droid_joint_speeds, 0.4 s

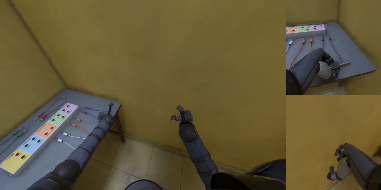R joints -17 13 -4 132 -25 -71 102, 451 -303 202, 68 19 -71, 26 -96 0, 25, tips 16 19 107, 16 74 107, 6 44 74, -10 41 66, -22 39 59. L joints 30 7 -42 54 -24 -55 128, 670 165 18, 52 -24 -82, -41 -91 0, 10, tips 15 -28 125, 16 -62 126, 6 -44 74, -10 -40 66, -21 -39 59. Torso joints 881. Base. Head -12 45. Camera 129 -17 754, 69 -15 -71, -21 -98 0

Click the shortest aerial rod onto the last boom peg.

[0.00, 0.00, 0.00, 0.00, 0.00, 0.00, 0.00, 0.74, 0.000, 0.000, 0.000, 0.000, 0.000, 0.000, 0.000, 0.000, 0.000, 0.000, 0.000, 0.000, 0.000, 0.000, 0.000, 0.00, 0.00, 0.00, 0.00, 0.00, 0.00, 0.00, 1.00, 0.005, -0.046, -0.018, 0.006, 0.039, -0.017, 0.000, -0.001, -0.010, 0.000, 0.002, -0.009, 0.001, -0.001, -0.006, 0.000, 0.000, 0.000, 0.000, 0.00, 0.00]
